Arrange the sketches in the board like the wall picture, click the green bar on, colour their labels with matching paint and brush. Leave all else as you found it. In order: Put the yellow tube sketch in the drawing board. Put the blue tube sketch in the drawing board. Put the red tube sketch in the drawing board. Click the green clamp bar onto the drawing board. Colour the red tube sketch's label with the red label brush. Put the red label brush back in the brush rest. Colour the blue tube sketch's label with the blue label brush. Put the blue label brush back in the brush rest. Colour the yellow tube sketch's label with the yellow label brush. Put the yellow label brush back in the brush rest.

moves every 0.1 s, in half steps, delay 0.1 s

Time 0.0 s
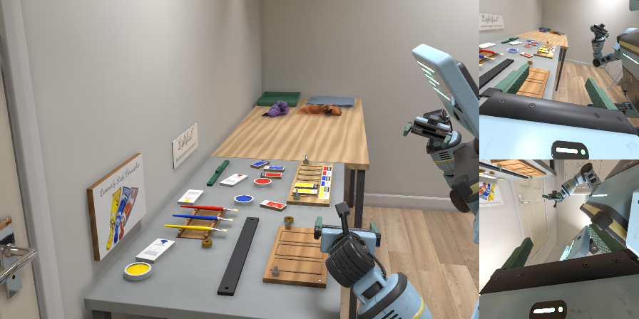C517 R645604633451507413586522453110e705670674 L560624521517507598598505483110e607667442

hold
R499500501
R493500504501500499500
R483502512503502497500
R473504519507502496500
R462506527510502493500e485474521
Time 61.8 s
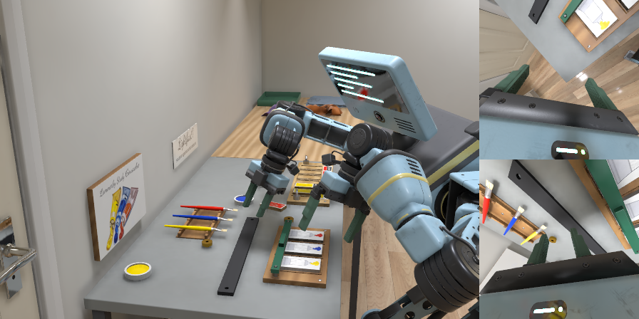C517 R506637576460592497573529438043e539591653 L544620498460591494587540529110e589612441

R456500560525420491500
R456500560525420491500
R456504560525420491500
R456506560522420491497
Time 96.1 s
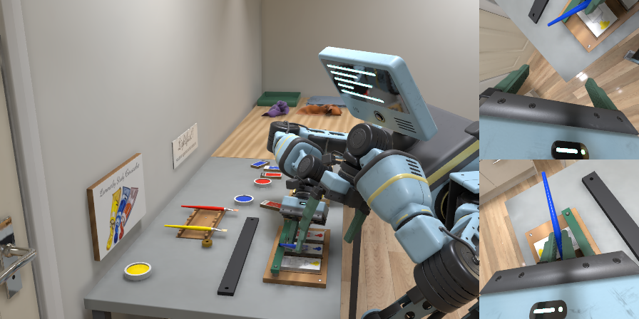C517 R531645529469573440411500546011e534604638 L544620498460591494587540529110e588613441

R500484500
R500486500
R500492500
hold
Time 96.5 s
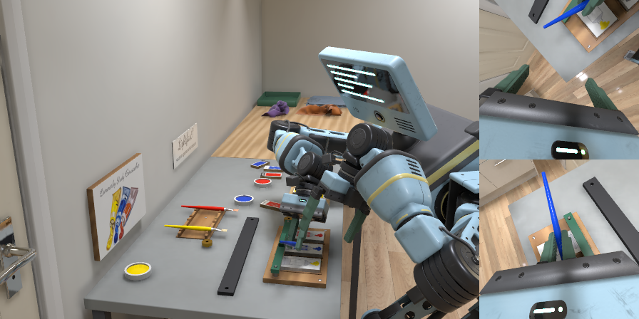C517 R531642528469573440411500546011e534603637 L544620498460591494587540529110e588613441

hold
R499486501
R494474506501502499500
R476464524503510491500
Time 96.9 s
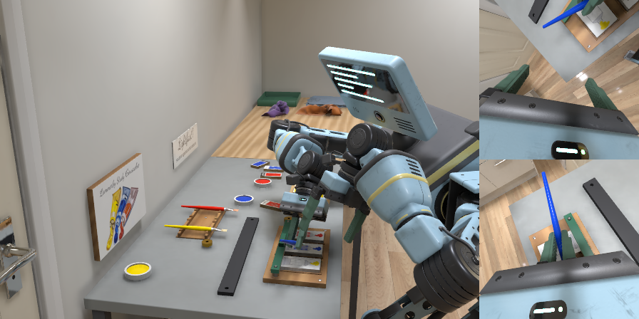C517 R531641528469573440411500546011e534602637 L544620498460591494587540529110e588613441

R457462547505520483500
R436478575510532476500
R422496592512542473500
R417504600514546471500e509488551
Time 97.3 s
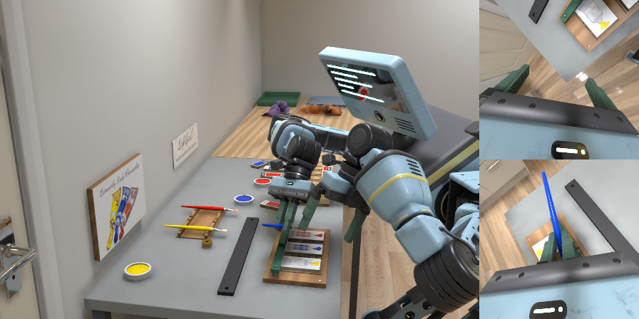C517 R522634538469579447419508559011e535598644 L544620498460591494587540529110e588613441

R417504603514548474500
R417506603514550477500
R417510603514550480500
R417514603515552481500
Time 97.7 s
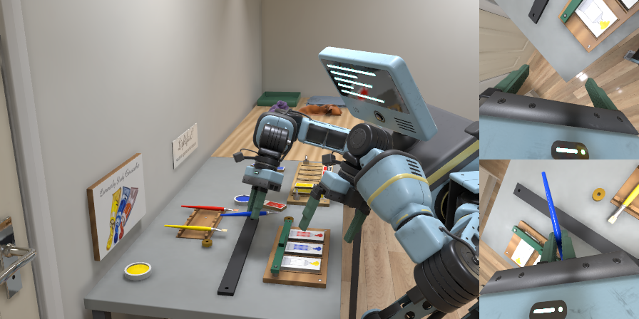C517 R504635560471589466448515584011e537597653 L544620498460591494587540529110e588613441

R417516603515552484500
R418516605514552488500
R420518603514552491500
R422522600515552493500e498498493
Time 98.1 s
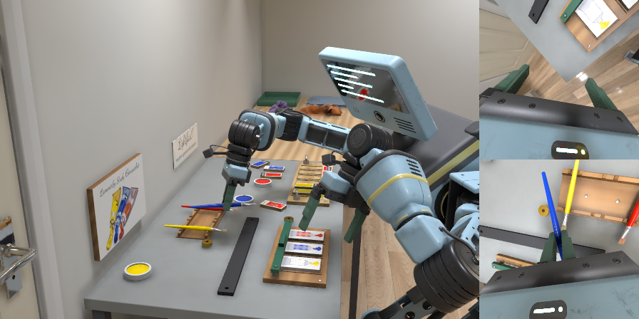C517 R486638583474595486486510599011e538598657 L544620498460591494587540529110e588613441

R428528592515548496500e498502490
R451538562511532500500e496514493
R476548530507514501500e496520499
R493540510
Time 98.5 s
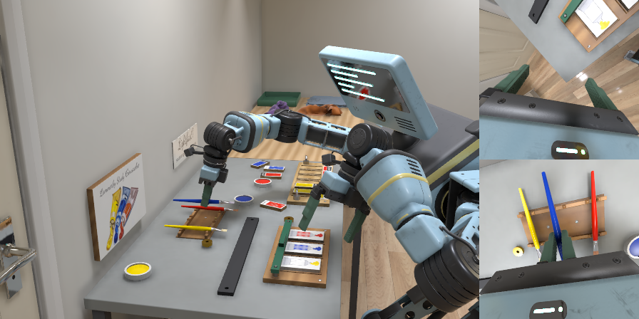C517 R472644602476597504520501598011e537599656 L544620498460591494587540529110e589613441

R499524501
hold
hold
hold
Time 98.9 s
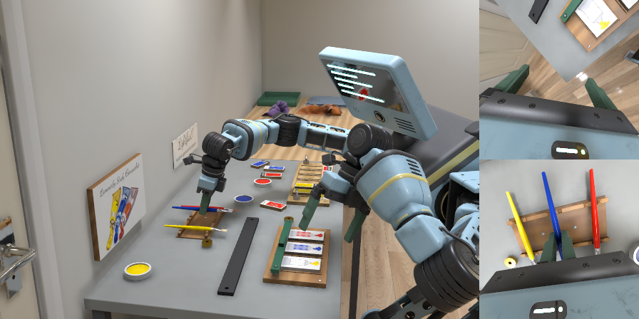C517 R471650603476597506522500598011e537601656 L544620498460591494587540529110e588613441

R501500499
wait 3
R500506500500502500500
R500512500
R501520499499502499500
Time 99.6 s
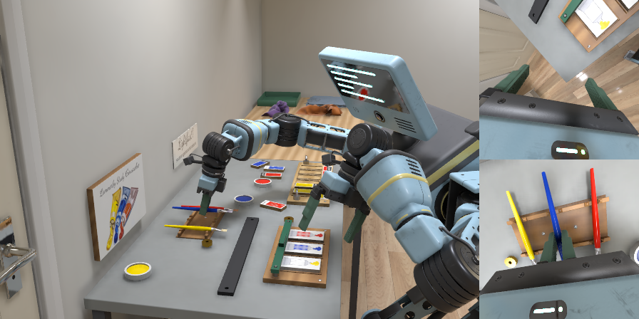C517 R471651603476597506522500598011e537602656 L544620498460591494587540529110e588613441

R503524500
R501524501
R500518500
R500512500
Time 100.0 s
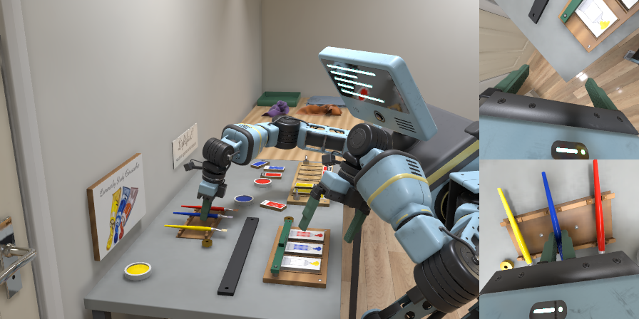C517 R471655603477597505523500597011e537604657 L544620498460591494587540529110e588613441

R500506500
R500504500
hold
hold
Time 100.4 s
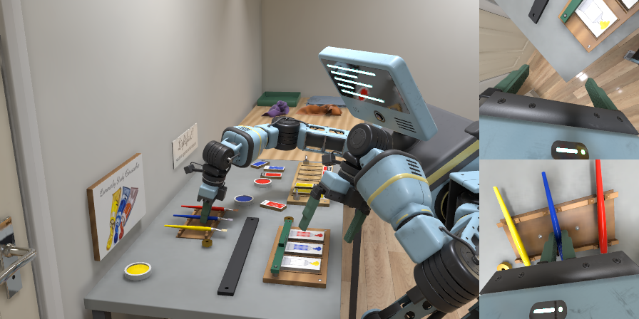C517 R471657603476597505523500597011e536605657 L544620498460591494587540529110e588613441

R500502500500500500519
hold
hold
hold
